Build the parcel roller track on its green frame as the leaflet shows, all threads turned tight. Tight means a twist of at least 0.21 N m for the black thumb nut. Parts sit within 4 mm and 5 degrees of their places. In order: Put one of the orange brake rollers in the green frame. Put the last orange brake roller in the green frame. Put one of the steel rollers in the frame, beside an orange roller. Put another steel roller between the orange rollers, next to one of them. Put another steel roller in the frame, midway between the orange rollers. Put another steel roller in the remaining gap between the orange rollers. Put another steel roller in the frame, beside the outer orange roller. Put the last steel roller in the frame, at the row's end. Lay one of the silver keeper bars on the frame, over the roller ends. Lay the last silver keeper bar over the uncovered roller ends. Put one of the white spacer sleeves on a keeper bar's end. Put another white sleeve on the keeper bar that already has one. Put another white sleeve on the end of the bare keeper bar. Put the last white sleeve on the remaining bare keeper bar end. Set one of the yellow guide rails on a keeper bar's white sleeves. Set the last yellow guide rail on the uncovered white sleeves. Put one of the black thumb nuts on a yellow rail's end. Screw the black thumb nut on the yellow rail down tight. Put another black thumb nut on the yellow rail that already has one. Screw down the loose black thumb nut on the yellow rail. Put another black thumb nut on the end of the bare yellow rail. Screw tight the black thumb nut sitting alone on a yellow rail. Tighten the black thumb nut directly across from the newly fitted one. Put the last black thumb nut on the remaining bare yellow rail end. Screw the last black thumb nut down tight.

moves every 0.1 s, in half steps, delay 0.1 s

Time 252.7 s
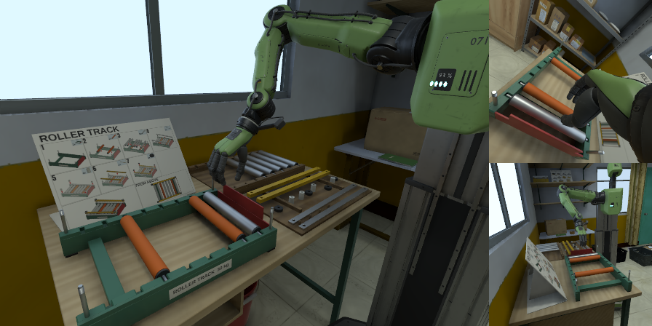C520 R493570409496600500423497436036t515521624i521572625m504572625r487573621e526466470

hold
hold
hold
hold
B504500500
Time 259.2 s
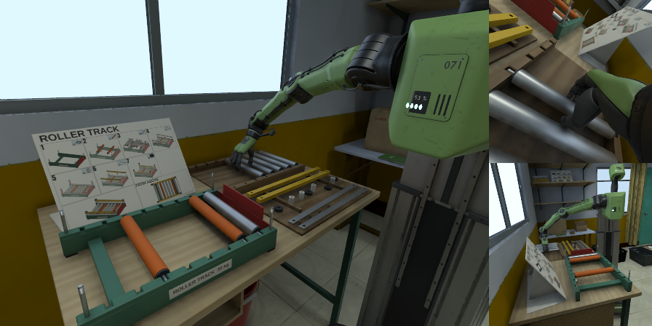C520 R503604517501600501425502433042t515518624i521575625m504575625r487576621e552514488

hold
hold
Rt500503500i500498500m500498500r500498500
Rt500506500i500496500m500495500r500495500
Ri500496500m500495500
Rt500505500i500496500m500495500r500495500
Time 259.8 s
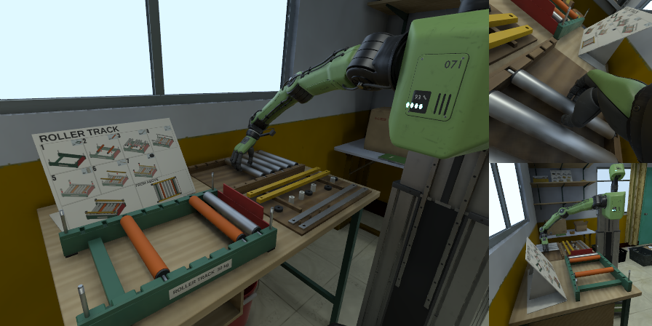C520 R503604517501600501425502433035t515522624i521572625m504572625r487572621e552513488

Rt500504500i500496500m500495500r500495500
Rt500499500i500496500m500495500r500495500
Ri500496500m500500499r501500500
Ri500495500m500501500
Rt500505499i500499499m500498499r500499500
Rt502522494i499490497m500493498r500497499
Rt504535487i499482494m500488496r500495499
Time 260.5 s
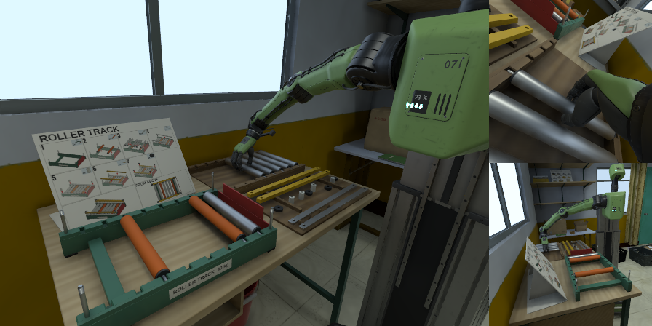C520 R503604517501600501425502433030t515523624i521567626m504568625r488568622e552513488

Rt505541482i499477491m501487495r501494498
Rt505539483
Rm501487495
Rt504539483
hold
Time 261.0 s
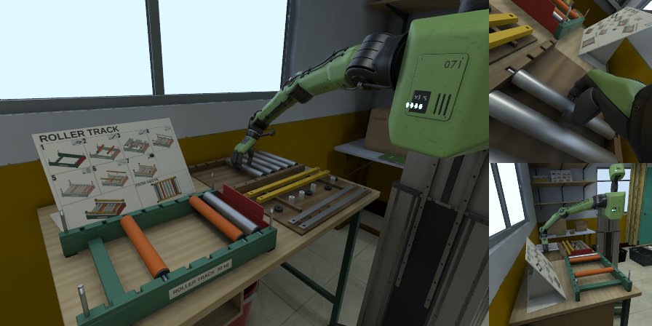C520 R503604517501600501426502433026t515526624i522566625m505567625r488567621e552513488

R500498500500500500500
hold
R500494500
R500482500e500484500
R500468500e500468500
R501454497e500458500
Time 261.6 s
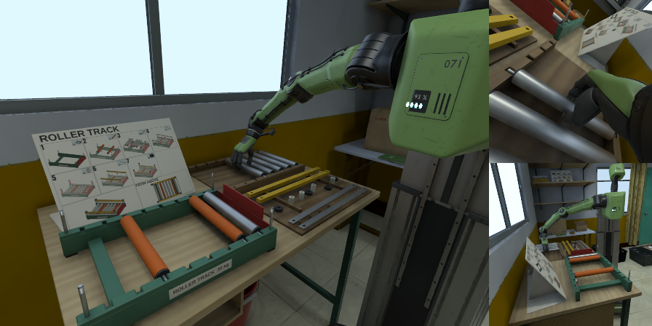C520 R503602517501600501426502433026t515526624i522566625m505567625r488567621e552512488

R503444496e497454499
R502442499e496452500
R502446499e497454499
R501450497e497456499
R501450497e498456501
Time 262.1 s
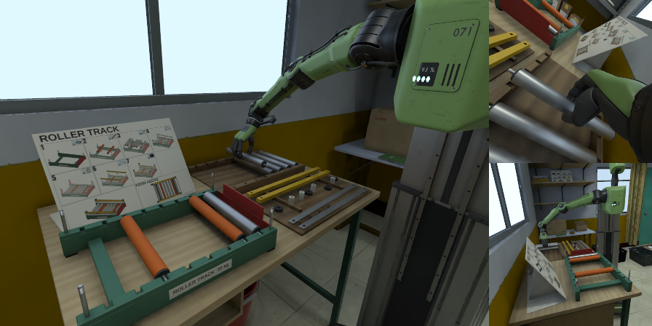C520 R503589517502600500426501433026t516526624i522566625m505566625r488566621e551500488

R503450496e498456501
R503452496e500456500
R503452496e500456500
R501452497e500456500
R501454497e500456500
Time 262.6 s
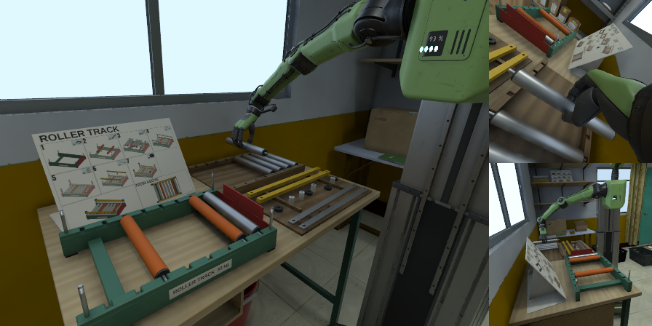C520 R503577517502600500426501433026t516526624i522566625m505566625r488566621e551487488

R503462496e503458501
R503476496e503474501
hold
hold
hold
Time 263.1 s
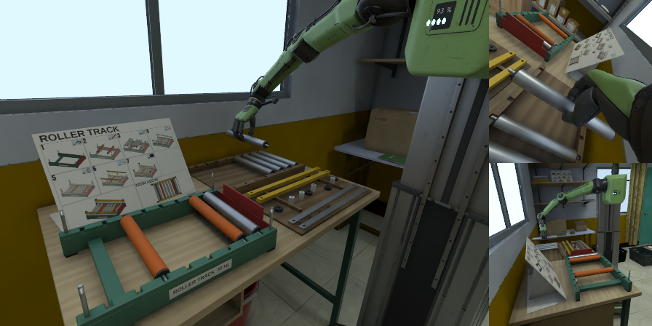C520 R503569517501600501426502433026t516526624i522566625m505566625r488566621e552478488

R498496501
hold
R495492498
R471480493
R447468485501500497500
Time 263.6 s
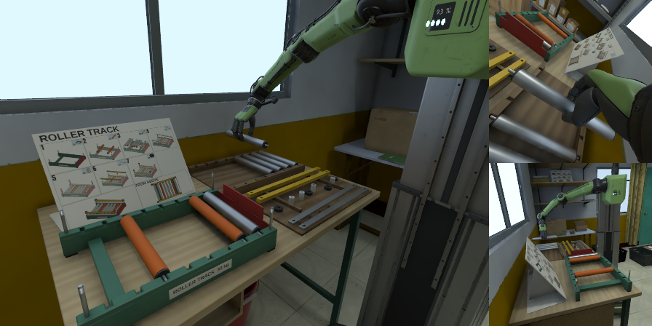C520 R502569517501600501426502433026t516526624i522566625m505566625r488566621e552478488

R430460478
R421456472501500497500
R417452467
R419450464502500499500
R420450461502500499500
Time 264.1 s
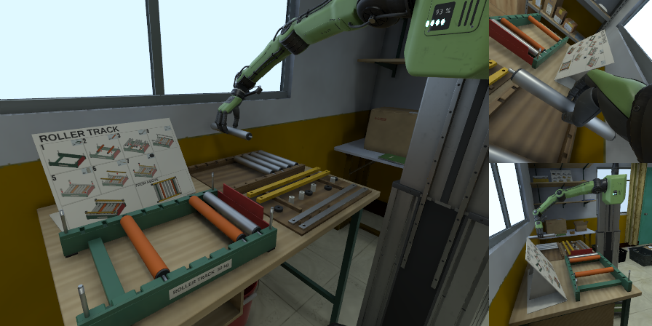C520 R484559511503600502426504433026t516526624i522566625m505566625r488566621e541471486

R422450455501502497500
R425450452501502497500
R427450448502500499500
R428450445502500499500t500539482r500498500
R430450444502500499500
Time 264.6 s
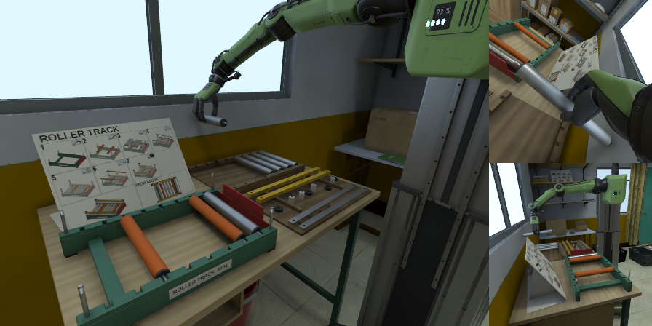C520 R463546498506600503425506434025t519526624i521567625m505565625r488563620e528462479

R432452441504500498500
R435454437t497538483i499475491m500488495r500498500
R439454433502500499500t496538483i499476491r500496499
R443452431
R446454429502500499500
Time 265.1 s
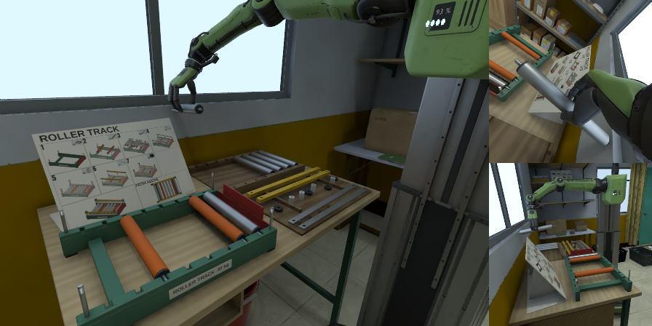C520 R445533481508600505425509435025t517526624i521567625m504566625r488564621e517453470

R449454425502502499500
R452456422
R456460417
R463468413502500499500
R470480409
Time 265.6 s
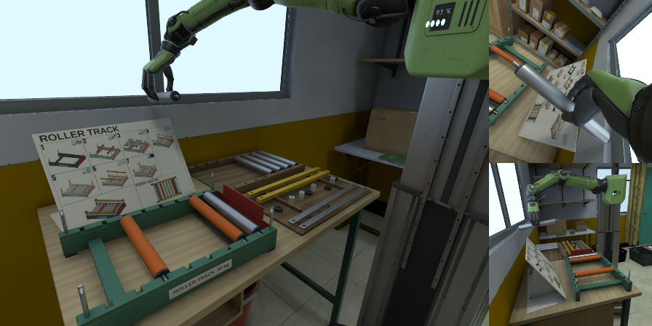C520 R432522461509599506424511436025t516526624i521567625m504566625r488564621e508444458

R483500405503502501500
R499520405
R516536410
R527546418
R536548422t498538483
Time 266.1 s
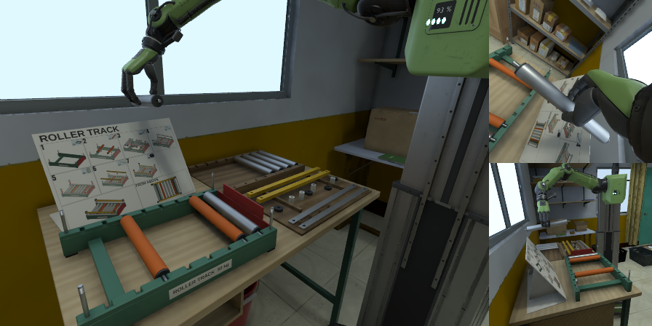C520 R429525435510599508424513437025t516526624i521567625m504566625r488564621e503437447

R544546425
R552542427
R559538428
R565536431
R570532436
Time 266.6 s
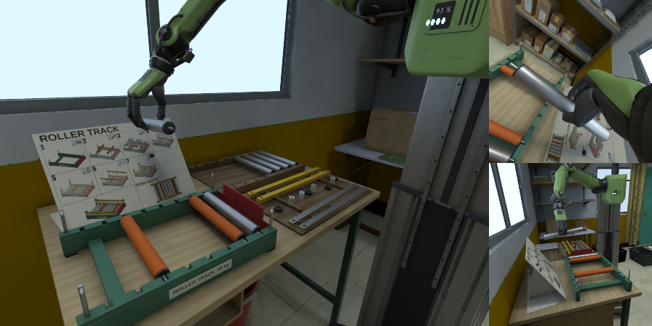C520 R441538415509599508424512437026t514526624i521566625m504567625r488565621e502434442

R575526440
R579522444
R584518449
R580512455
R568506466
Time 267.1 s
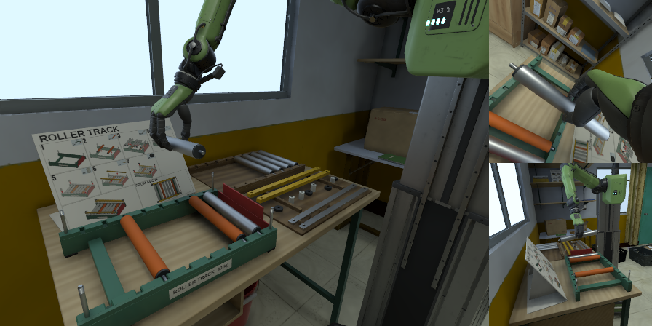C520 R462545399509599508423512437026t514526624i521566625m504567625r488565621e501431438

R550502475
R527500488
R509500495i499478492m501486494r501493498
R502500499
hold
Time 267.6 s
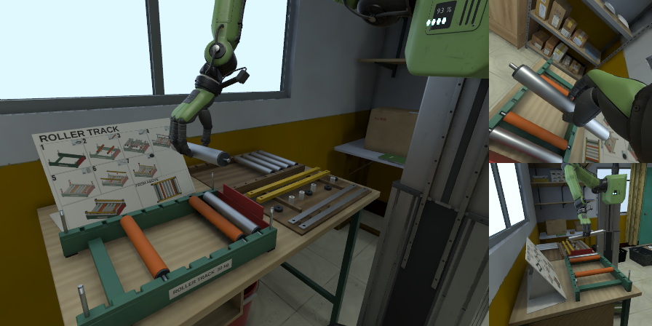C520 R473546394509599508424512437026t514526624i521566625m504567625r488565621e501430435

hold
R501502497502496504500
R502506499506494506500
R500506500507496505500
R500506500507496505500
